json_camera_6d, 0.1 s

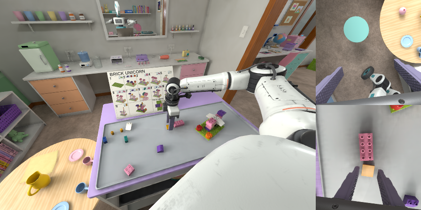R 69 116 634, 0 77 64, 13 63 -76, 46. L -510 423 44, 0 76 65, -7 -65 76, 128. Base. Head -37 40. Camera 531, 0 -76 -65
{"right": {"position": [0.069, 0.116, 0.634], "rotation": [0.991, -0.085, 0.100, 0.132, 0.635, -0.761], "gripper": 0.046}, "left": {"position": [-0.510, 0.423, 0.044], "rotation": [-0.998, 0.045, -0.051, -0.068, -0.647, 0.760], "gripper": 0.128}, "base": [0.000, 0.000, 0.000], "head": [-0.648, 0.702]}

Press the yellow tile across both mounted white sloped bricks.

{"right": {"position": [0.069, 0.124, 0.643], "rotation": [0.991, -0.084, 0.101, 0.131, 0.637, -0.759], "gripper": 0.046}, "left": {"position": [-0.510, 0.423, 0.044], "rotation": [-0.998, 0.045, -0.051, -0.068, -0.647, 0.760], "gripper": 0.128}, "base": [0.000, 0.000, 0.000], "head": [-0.646, 0.702]}
